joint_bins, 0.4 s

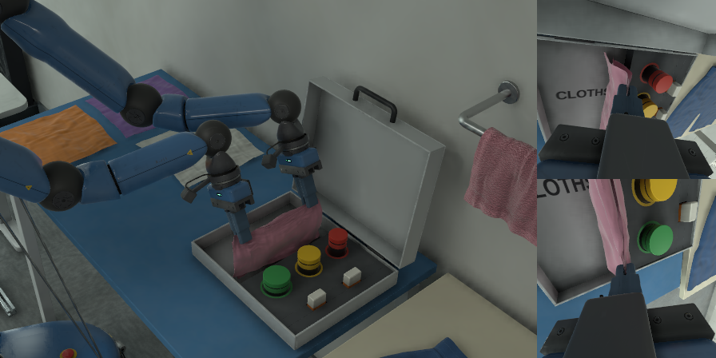R joints -37 41 60 -24 -94 -19, 623 73 116, 33 -26 -91, 72 -56 42, 3. L joints 6 42 58 17 -82 46, 740 223 117, 34 -26 -90, 71 -56 43, 3. Torso joints 661. Base. Camera 939 -1088 1198, -17 77 -61, 98 22 0

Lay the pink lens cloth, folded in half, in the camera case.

118 121 126 125 132 141 9 135 113 142 130 127 121 10 128 128 128 128
